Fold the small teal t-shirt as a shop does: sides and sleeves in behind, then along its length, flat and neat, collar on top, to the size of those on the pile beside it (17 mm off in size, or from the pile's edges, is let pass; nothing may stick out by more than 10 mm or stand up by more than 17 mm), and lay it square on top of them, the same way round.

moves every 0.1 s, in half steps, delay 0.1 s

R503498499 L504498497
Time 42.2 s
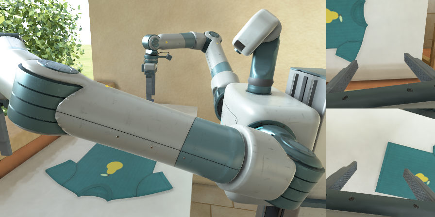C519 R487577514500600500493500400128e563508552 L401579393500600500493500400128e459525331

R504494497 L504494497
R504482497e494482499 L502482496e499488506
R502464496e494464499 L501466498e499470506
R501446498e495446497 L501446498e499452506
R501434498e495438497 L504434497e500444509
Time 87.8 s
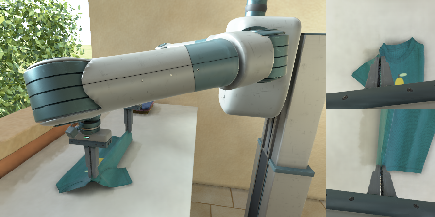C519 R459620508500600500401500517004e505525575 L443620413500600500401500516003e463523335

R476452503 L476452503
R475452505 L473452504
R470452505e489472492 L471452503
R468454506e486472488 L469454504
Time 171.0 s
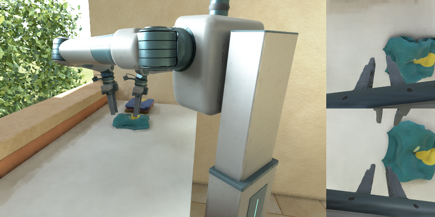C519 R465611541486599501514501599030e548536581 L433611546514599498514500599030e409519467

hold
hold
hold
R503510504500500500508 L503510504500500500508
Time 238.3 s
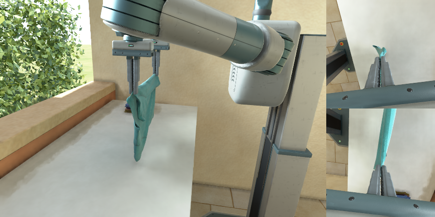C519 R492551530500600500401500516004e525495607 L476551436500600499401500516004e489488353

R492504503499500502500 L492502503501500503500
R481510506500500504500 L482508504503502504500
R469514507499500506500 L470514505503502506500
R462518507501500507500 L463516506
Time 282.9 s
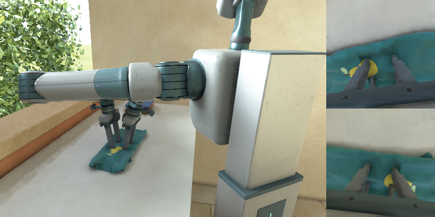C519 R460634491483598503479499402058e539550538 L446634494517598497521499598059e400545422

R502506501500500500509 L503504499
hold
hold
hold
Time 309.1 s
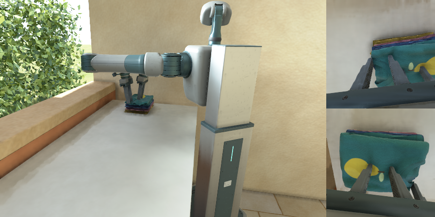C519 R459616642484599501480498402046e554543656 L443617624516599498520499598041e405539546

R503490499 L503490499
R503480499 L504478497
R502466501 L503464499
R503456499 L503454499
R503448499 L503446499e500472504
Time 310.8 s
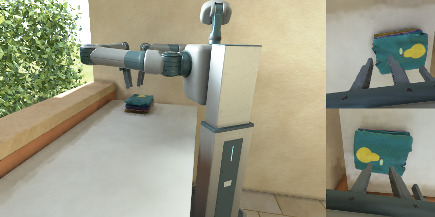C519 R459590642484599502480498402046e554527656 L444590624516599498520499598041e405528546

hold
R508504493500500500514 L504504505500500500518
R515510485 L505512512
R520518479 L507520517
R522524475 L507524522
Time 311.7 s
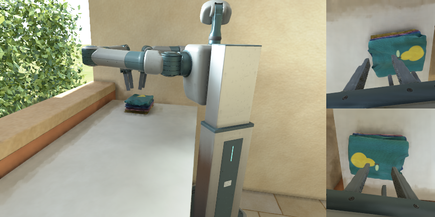C519 R463595638484599502480498402060e556529658 L444595629516599497520499598059e406530550

R523542474 L507538522e507514526
R522542475 L506540519
R520544479 L505542516
R516544481 L504544513
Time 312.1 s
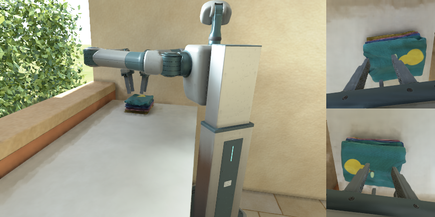C519 R466602633484599502480499402060e558533659 L445602632516599497520500598059e407532554

R514544487 L503542511
R511542488 L504542509
R509540491 L503540506
R508536493 L504536505
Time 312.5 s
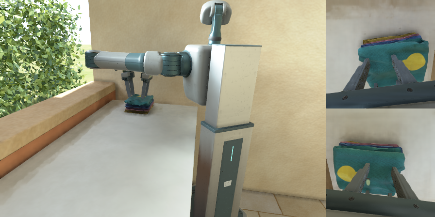C519 R468609631484599502480498402060e558537660 L445609634516599497520499598059e408536556

R506534497 L504532502
R505528496 L504526502
R504518497 L502518501
L503508499
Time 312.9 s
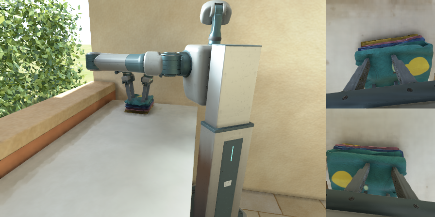C519 R469615630485599502480498402060e559541660 L445615635516599497520499598059e408539557

hold
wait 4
L503500499
R503500499
L503502499
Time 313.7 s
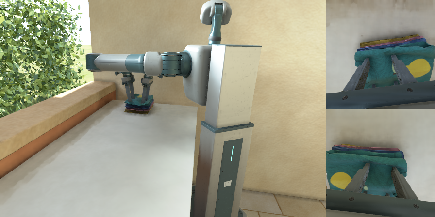C519 R469617630484599502480498402060e559542660 L445616635516599497520499598059e408539557

hold
R505500498
hold
R508500497
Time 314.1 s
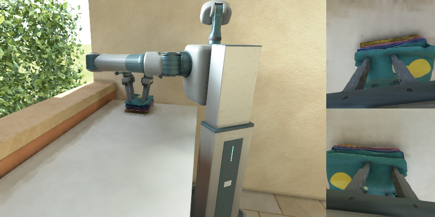C519 R469617630484599502480498402060e559542660 L445617635516599497520499598059e408540557

R508500497
R510500498
hold
R510498498
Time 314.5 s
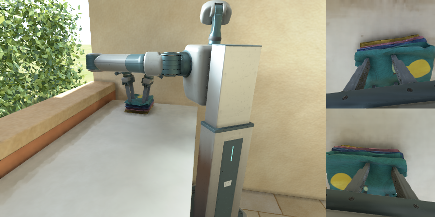C519 R470617630484599502480498402060e559542660 L445617635516599497520499598059e408540557

hold
hold
R505500498
R505500498
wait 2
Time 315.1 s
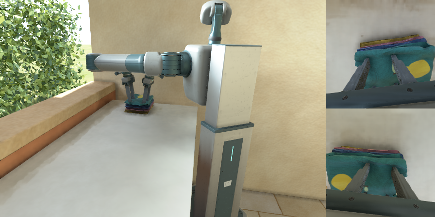C519 R471617630484599502480498402060e560542660 L445617635516599497520499598059e408540557

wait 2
R505496498
R505494498 L503496499
R505490498 L503492499
R503486499 L503486499
R503480499 L501480498
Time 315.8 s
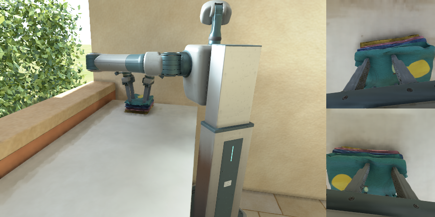C519 R471616630484599502480498402060e560541661 L446616635516599497520499598059e408540557

R503472499 L501472498
R503460499 L503460499
R501448498 L503448499e500472504
R501436498 L503436499
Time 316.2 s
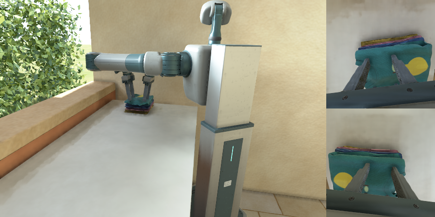C519 R471613630484599502480498402060e560539661 L445613635516599497520499598059e408538556

R503430499 L503428499
R503424499 L503424499
R503422499 L503422499
R503426499 L503426499
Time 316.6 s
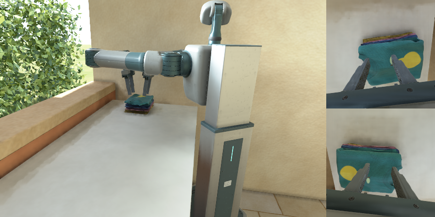C519 R471602630484599502480498402060e560533661 L445602635516599498520499598059e408533556

R503434499 L503434499
R503448499 L503446499
R503460499 L503460499499500502500
R503474499 L503474499
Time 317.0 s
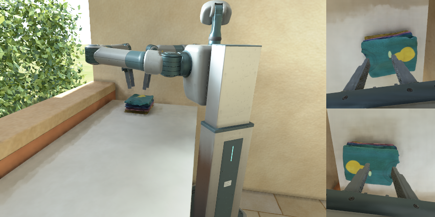C519 R471591630484599502480498402060e561526661 L445592635516599498520499598059e408529556

hold
hold
hold
hold
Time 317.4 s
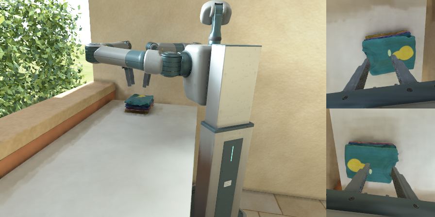C519 R471588630484599502480498402060e561524661 L445589635515599497520500598059e408527556

R501508498502500501493 L503506499500500500493
R501518498 L505516498
R500534500500500500493 L505532498500500500493e499514502
R498546504 L505546498500500500493e499518502
R495558504500500500500 L503558499e499524502
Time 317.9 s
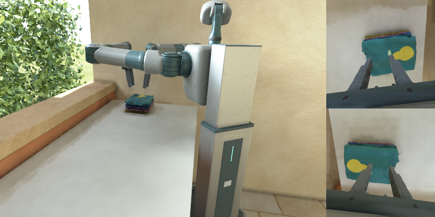C519 R471591630484599502480499402046e560526661 L446591635515599497520500598047e408528557

R495568504 L504568500e499532502
R494572503 L504572497e501530503
R494572503 L504570497e500532504
R496566503 L504564497
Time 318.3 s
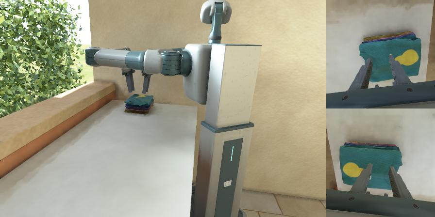C519 R469601631485599502480499402046e559532660 L446601635516599497520500598045e408532557

R497556505 L504554500
R499546502 L504546500
R499536502 L503536499
R500528500 L503526499
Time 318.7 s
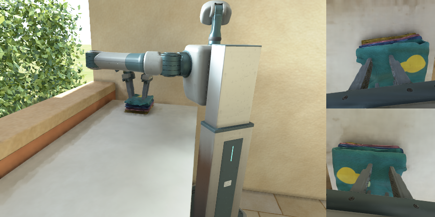C519 R468612631485599502480499402046e559538660 L446612635516599497520500598045e408537557

R500520500 L503518499
R501512498 L503510499
L503504499
R504502497
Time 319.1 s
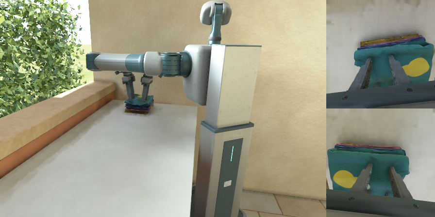C519 R468616632485599502480499402046e558541659 L446615635516599497520500598045e408539557

R505500498 L501500498
hold
R507498499
R508498497
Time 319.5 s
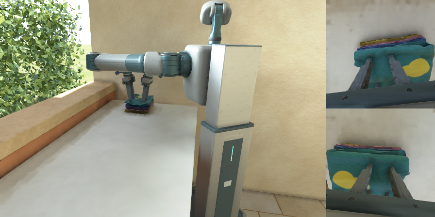C519 R468616631484599502480499402046e559541660 L446616635516599497520500598045e408539557

R510498498 L503496499
R510496498
L500494500
R508494497 L500494500
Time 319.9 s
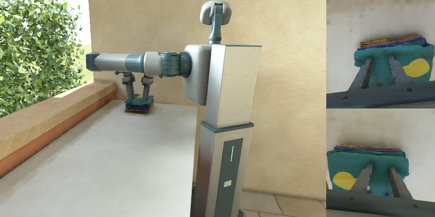C519 R469616631484599502480499402046e559541660 L446616635516599497520500598045e408539557

R508494497 L500492500
R508492497 L501490498
R507488499 L501486498
R505482498 L503482499
